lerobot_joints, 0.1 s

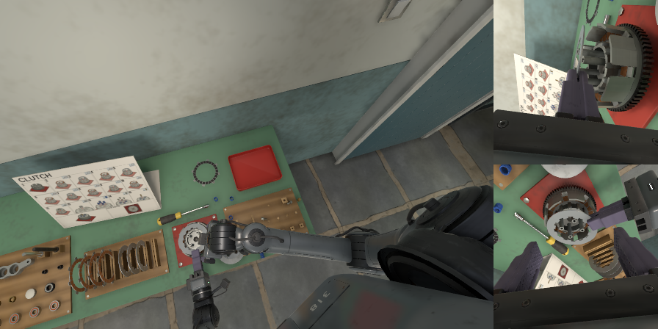R joints -9 7 -43 107 -7 -76 7, 306 45 981, 21 26 -94, -70 71 5, 94. L joints -27 3 -10 70 -15 34 78, 318 117 871, 91 -38 -20, -18 7 -98, 1. Torso joints 667. Base. Head -39 69. Camera 203 -36 1774, 28 -23 -93, -64 -77 0
{"right_j1.pos": -9.2, "right_j2.pos": 7.1, "right_j3.pos": -43.2, "right_j4.pos": 107.5, "right_j5.pos": -7.3, "right_j6.pos": -76.5, "right_j7.pos": 6.6, "right_grip.pos": 100, "left_j1.pos": -27.0, "left_j2.pos": 3.2, "left_j3.pos": -9.5, "left_j4.pos": 70.5, "left_j5.pos": -14.5, "left_j6.pos": 33.8, "left_j7.pos": 77.9, "left_grip.pos": 1, "t1.pos": 667.1, "forward.pos": 0.0, "left.pos": 0.0, "turn_left.pos": 0.0, "pan.pos": -39.5, "tilt.pos": 68.8}

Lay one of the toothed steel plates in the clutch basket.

{"right_j1.pos": -9.2, "right_j2.pos": 7.1, "right_j3.pos": -43.1, "right_j4.pos": 107.5, "right_j5.pos": -7.3, "right_j6.pos": -76.5, "right_j7.pos": 6.6, "right_grip.pos": 100, "left_j1.pos": -24.5, "left_j2.pos": 3.1, "left_j3.pos": -9.9, "left_j4.pos": 65.5, "left_j5.pos": -14.6, "left_j6.pos": 36.4, "left_j7.pos": 77.5, "left_grip.pos": 0, "t1.pos": 667.2, "forward.pos": 0.0, "left.pos": -0.1, "turn_left.pos": 0.0, "pan.pos": -39.5, "tilt.pos": 68.8}
